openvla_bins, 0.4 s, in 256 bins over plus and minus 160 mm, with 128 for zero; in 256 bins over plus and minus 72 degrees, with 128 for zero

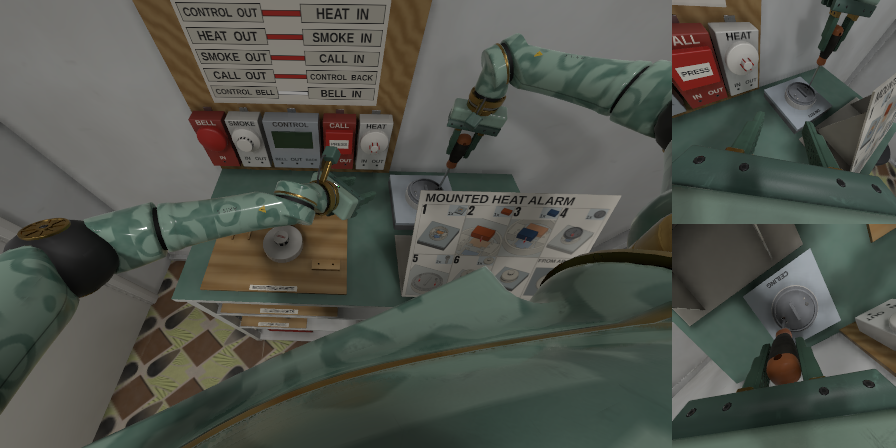R 319 -191 645, 0 55 84, -94 -29 19, 33. L 58 -84 586, 62 -24 74, 69 61 -39, 54. Base. Camera 1512, 0 -54 -84

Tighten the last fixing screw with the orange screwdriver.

128 130 130 127 128 128 53 128 128 128 128 128 128 124 128 128 128
